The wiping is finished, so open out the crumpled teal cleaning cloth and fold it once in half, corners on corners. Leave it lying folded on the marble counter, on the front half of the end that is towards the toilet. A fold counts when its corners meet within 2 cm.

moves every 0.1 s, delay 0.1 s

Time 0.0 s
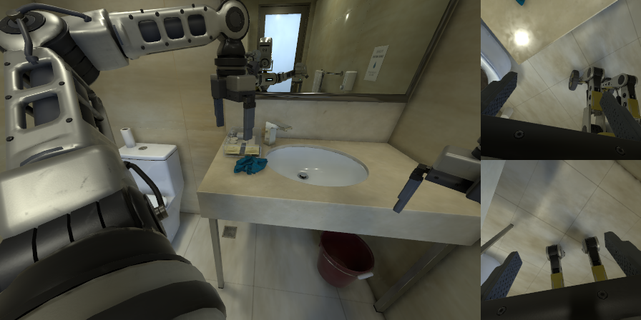C530 R583560296500600500562500421110e597514225 L494538353500600500562500422110e429497324

hold
R500502500 L500502500
R500508500e500508500 L500509500e500508500
R500517500e500517500 L500517500e500517500
R500524500e500523500 L500523500e500523500
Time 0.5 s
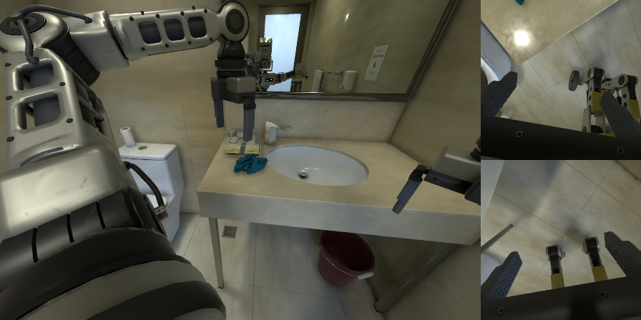C530 R583560296500600500562500422110e597515225 L494539353500600500562500422110e429497325

R500527500e501525500 L500527500e499525501
R500526500e501524500 L500526500e499524501
R500522500e500521500 L500521500e500521500
R500521500e500521500 L500520500e500521500
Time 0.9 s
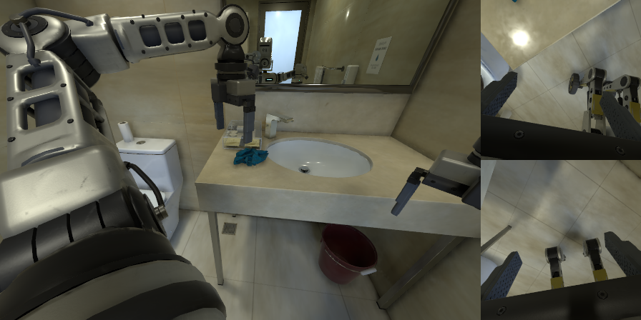C530 R583562296500600500562500421110e597514225 L494540353500600500562500422110e429497325

R500519500e500520500 L500520500e500520500
R500519500e500520500 L500520500e500520500
R500516500e499518500 L500516500e501518499
R500511500e499514500 L500510500e501514498
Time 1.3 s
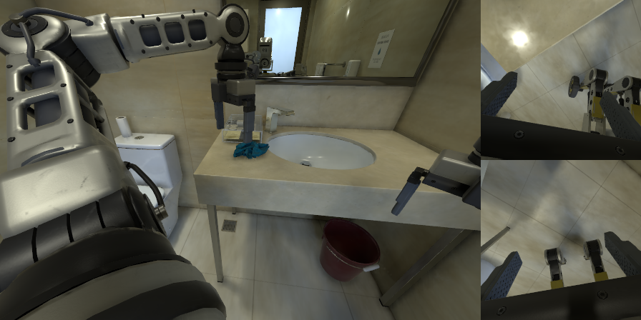C530 R583561296500600500562500422110e597514225 L494540352500600500562500422110e429497325

hold
hold
hold
hold
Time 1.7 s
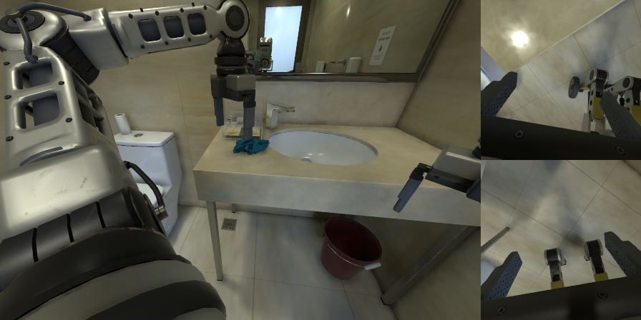C530 R583559296500600500562500422110e597514225 L494538353500600500562500422110e429497324

hold
L500504506500499500495
L500509514500497500482
L500516527500494500500
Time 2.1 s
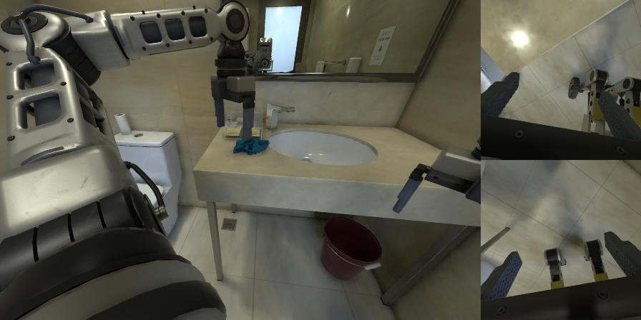C530 R583560296500600500562500422110e597514225 L494539354500600500563500422092e430497325

L500520536500491500485
L500524542500490500500
L500525544500490500486
L499525543500490500500
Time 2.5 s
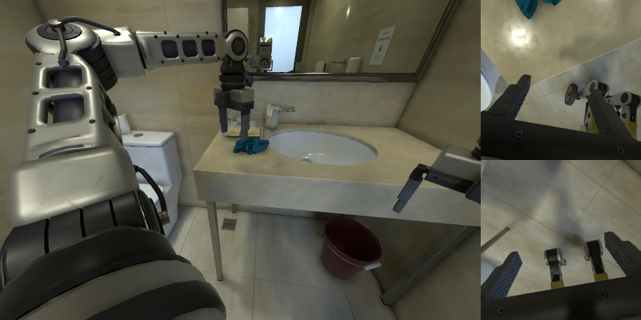C530 R583560296500600500562500422110e597514225 L494548370500600499572500431064e434499329

L499524543501490500487
L500523542501490500500
L501522540501491500495
L501517531501493500500
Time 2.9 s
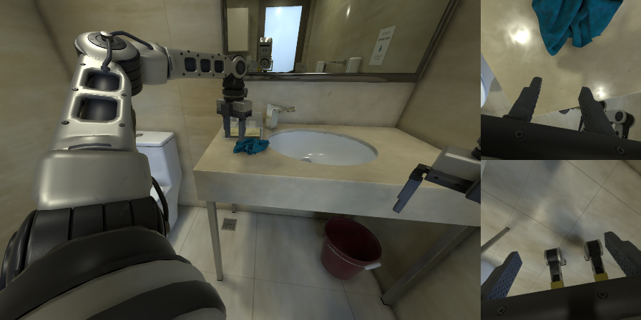C530 R583560296500600500562500422110e597514225 L494558388500600499582500443045e443501335

L501511520501495500500
L501504510
hold
hold
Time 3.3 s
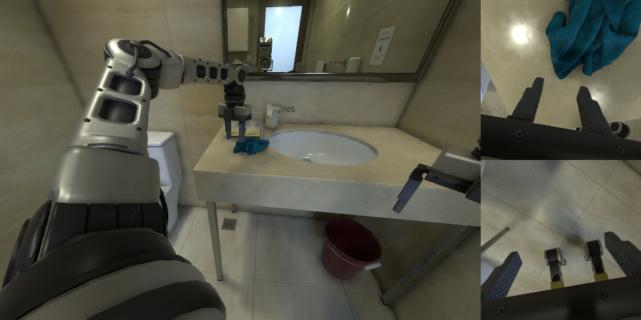C530 R583560296500600500562500422110e597514225 L494562395499600499585500448045e450503339

hold
R496501503504498500497 L500504500
R490502507509494499491 L500508500
R483503513517490498500 L500515500
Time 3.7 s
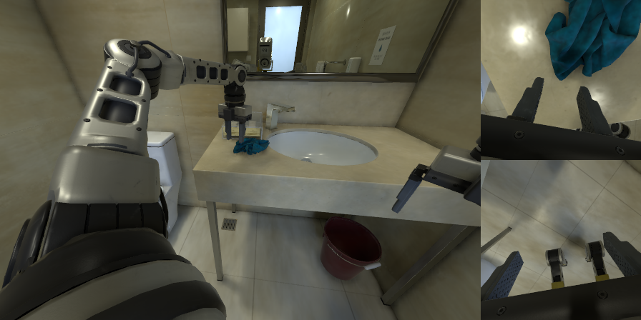C530 R582560296500600504564503423101e597514225 L494563395500600500585500447045e450503339

R476504518523486497492 L500521500
R471504521527484496500 L500524499
R468503522529482496492 L500523499
R467502522530482497500 L500519500
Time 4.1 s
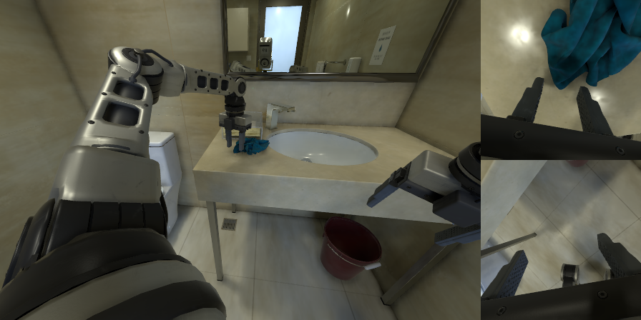C530 R573561303501594533577520439093e601517219 L494571395500600500585500447045e449506340

R467502521529482497493 L500515500
R466502520529482497500 L500509500
R466502520530482497492 L500506500
R465501521531482496500 L500507500
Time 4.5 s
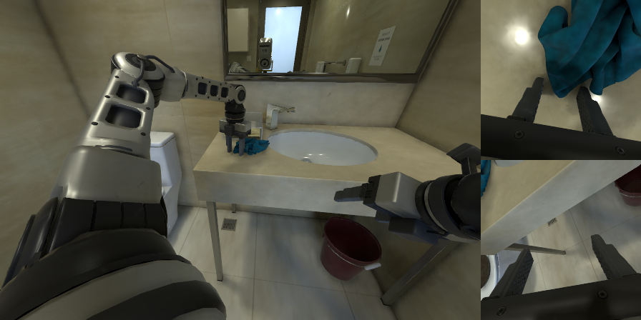C530 R557562313489568572591536480070e605526216 L494576395500600500585500447045e449508341

R464500520530481496492 L500507500500500500460
R464501518529482497500 L500507500500500500460
R465501517529482497492e490561503 L500507500500500500460
R465501516530482496500e481569504
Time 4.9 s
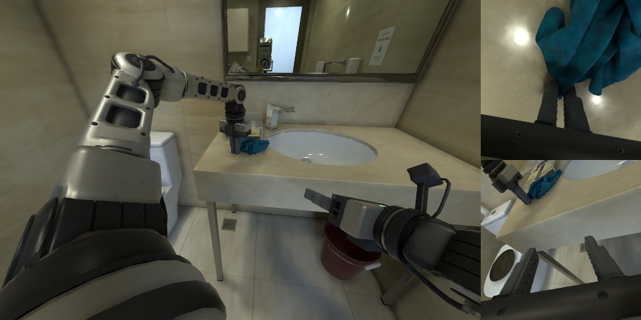C530 R541562321469533589593532521054e605544216 L494576395500600500585500447003e449508341

R465501516530482496494e475564505
R467501514529483497500e474548509
R470500512526485497497
R478501508519489498500
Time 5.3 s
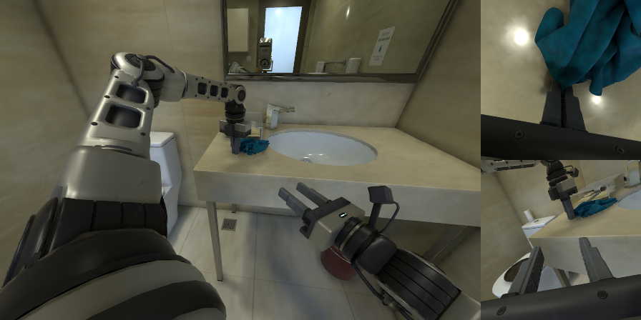C530 R528562326449500586585514551048e596569219 L494576395500600501585500447003e449508341

R485501505513493499500e491503511
R493501503506496499500e497499506
R498500502502499500500e499498503
R501500501500500500500
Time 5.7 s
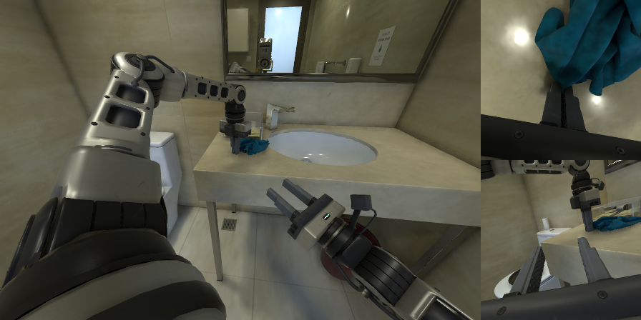C530 R521562328439485577578500562045e592572224 L494576395500600501585500447003e449508341

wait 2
R500501501
hold
R500501502
hold
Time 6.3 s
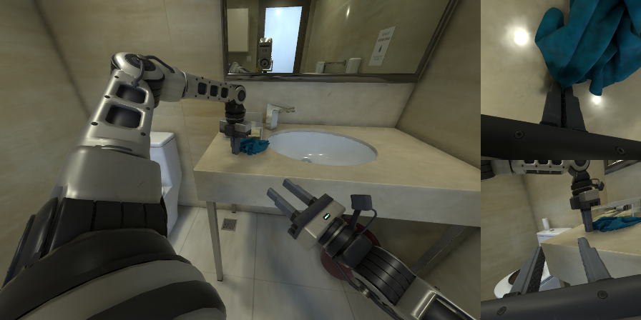C530 R521562328439484577578500562045e592571224 L494576395500600501585500447003e449508341

hold
hold
L499502498
L499495495
L500483489499499500500
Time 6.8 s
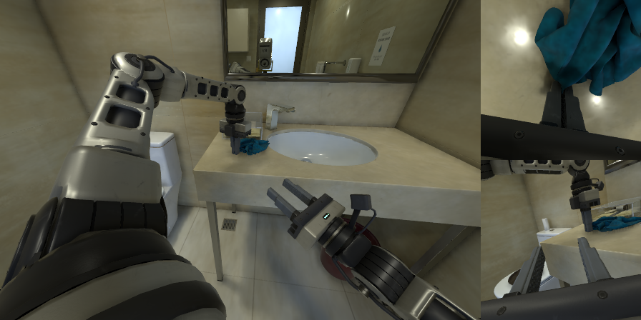C530 R521562328439484577578500562045e592571224 L494576395500600501585500447003e448508340

L501470485500498500500
L501462481e491483488
L500457478499498500500
L501454477499498500500
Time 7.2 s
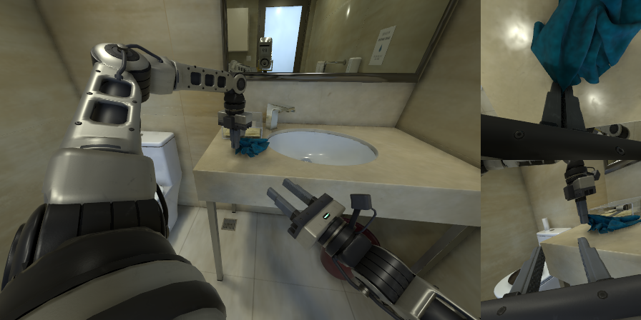C530 R521562328439484577578500562045e592571224 L494568390500600501586500449003e444503337

L501455477500498501500
L503457478500498501500
L504459478499497500500
L505460478499497500500
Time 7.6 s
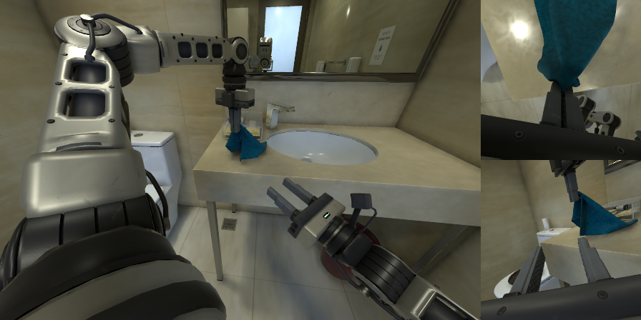C530 R521562328439484577578500562045e592571224 L495546379500600501587500452003e441496331

L505460478500497500500
L506461478500497500500
L507462479500497500500
L507462479500497500500
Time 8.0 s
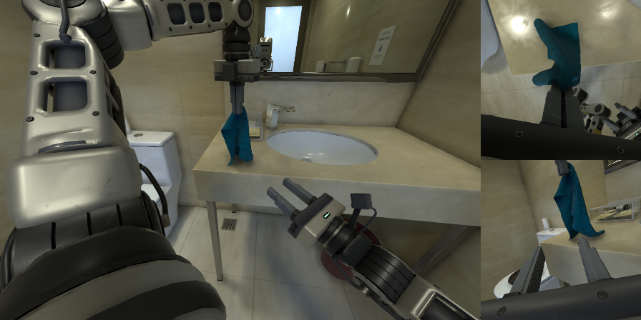C530 R521562328439484577578500562045e592571224 L497529370500600500590500455003e442489326

L507461478499497500500
L507460477499497500500
L507461478500497500500
L506466480500497500500
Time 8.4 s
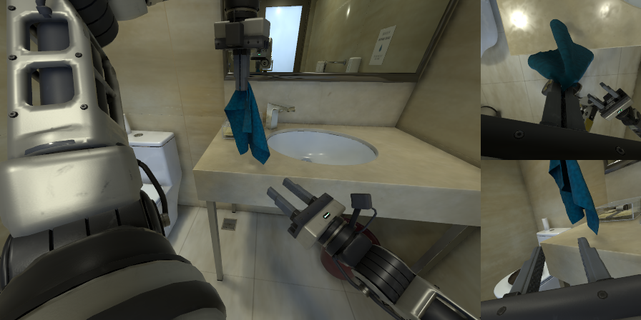C530 R521562328439484577578500562045e592571224 L500512360500600500591500459003e446481320

L505471484500498500500e509492494
L504480489500498500500
L502488493
L501494496
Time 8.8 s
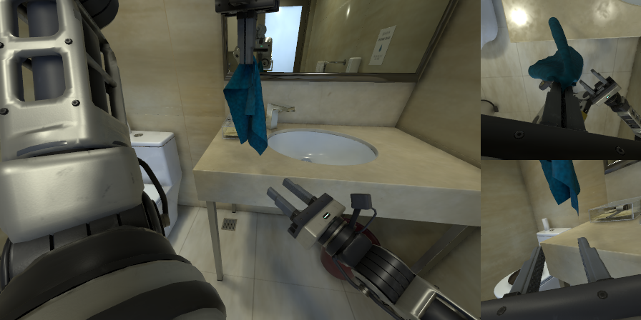C530 R521562328439484577578500562045e592571224 L503499353500600500593500462003e450477317

hold
hold
hold
hold
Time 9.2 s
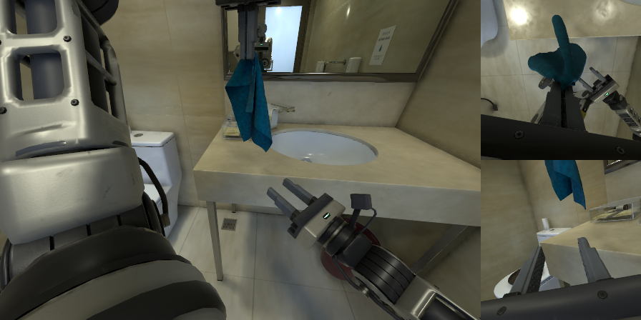C530 R521562328439485577578500562045e592571224 L503498352500600500593500463003e451477316

hold
hold
hold
hold
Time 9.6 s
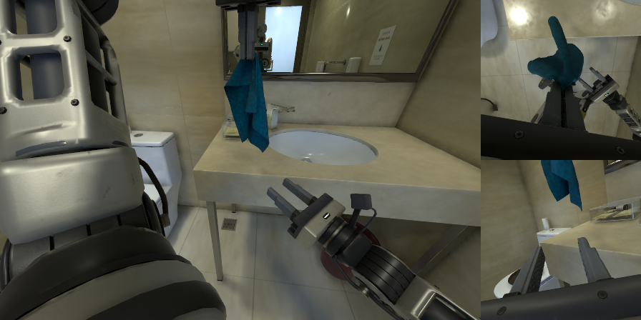C530 R521562328439485577578500562045e592571224 L503498352500600500593500463003e451477316

hold
hold
hold
hold
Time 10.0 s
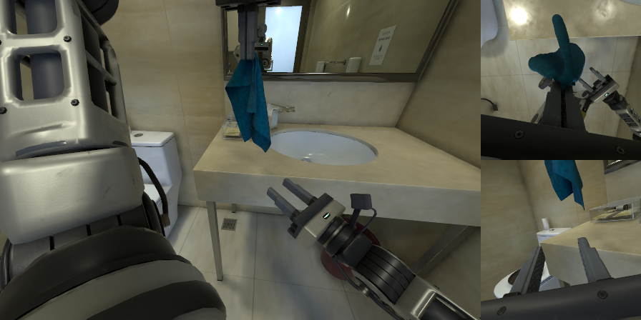C530 R521562328439485577578500562045e592571224 L503498352500600500593500463003e451477316

hold
hold
hold
hold
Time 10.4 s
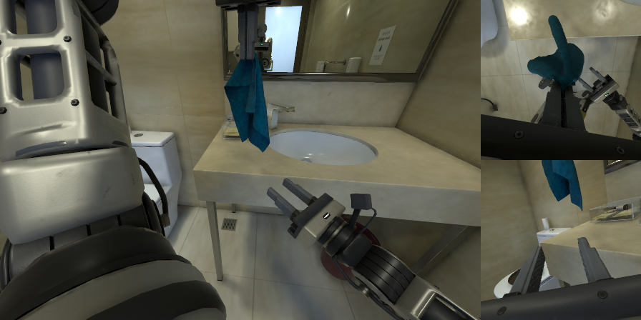C530 R521562328439485577578500562045e592571224 L503498352500600500593500463003e451477316

hold
hold
hold
hold
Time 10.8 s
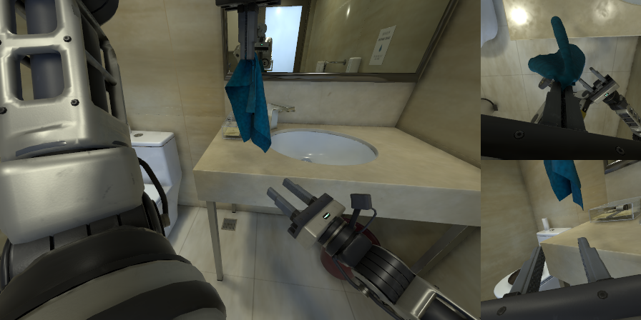C530 R521562328439485577578500562045e592571224 L503498352500600500593500463003e451477316

hold
hold
hold
hold
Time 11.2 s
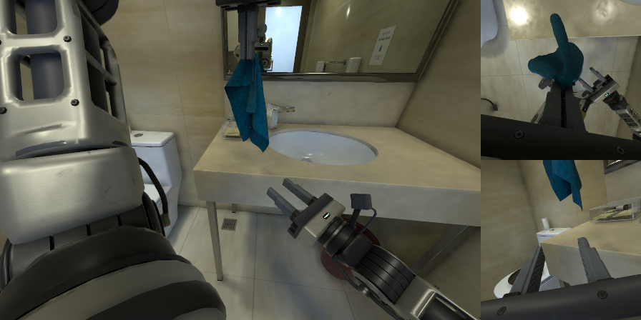C530 R521562328439485577578500562045e592571224 L503498352500600500593500463003e451477316

hold
hold
hold
hold
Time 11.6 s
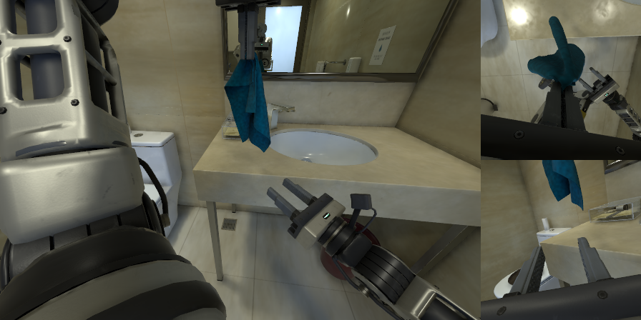C530 R521562328439485577578500562045e592571224 L503498352500600500593500463003e451477316

hold
hold
hold
hold
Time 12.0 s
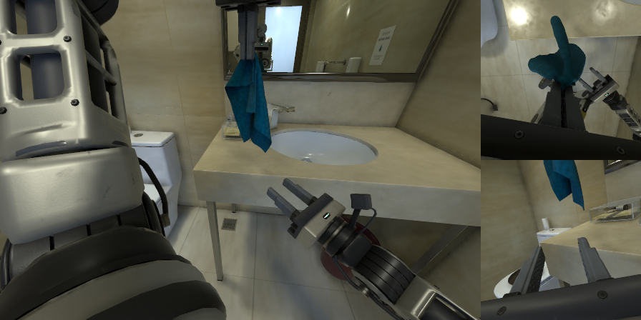C530 R521562328439485577578500562045e592571224 L503498352500600500593500463003e451477316

hold
hold
hold
hold
